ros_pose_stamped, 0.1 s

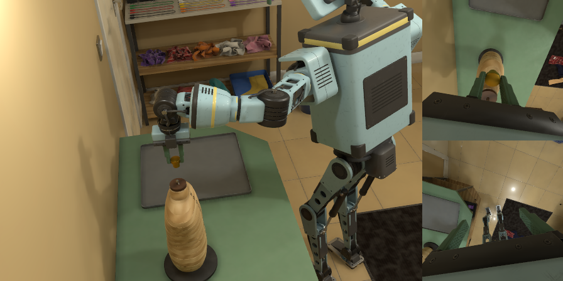R 513 -102 551, 0 0 -100, 0 -100 0, 110. L 44 789 421, 0 -1 -100, -58 -82 0, 31. Base. Camera -1004 1352 1395, 66 -44 -61, -60 -79 -8
right_pose: {position: {x: 0.5129, y: -0.1024, z: 0.5510}, orientation: {x: -1.000, y: -0.001, z: -0.001, w: 0.001}}
right_gripper: {position: 0.1100}
left_pose: {position: {x: 0.0441, y: 0.7895, z: 0.4210}, orientation: {x: 0.953, y: -0.302, z: 0.003, w: 0.002}}
left_gripper: {position: 0.0306}
base: {forward: 0.0000, left: 0.0000, turn_left: 0.000}

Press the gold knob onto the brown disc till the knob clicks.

right_pose: {position: {x: 0.5131, y: -0.1025, z: 0.5512}, orientation: {x: -1.000, y: -0.001, z: -0.001, w: 0.001}}
left_pose: {position: {x: 0.0030, y: 0.8139, z: 0.4464}, orientation: {x: 0.954, y: -0.301, z: 0.001, w: 0.000}}
left_gripper: {position: 0.0002}
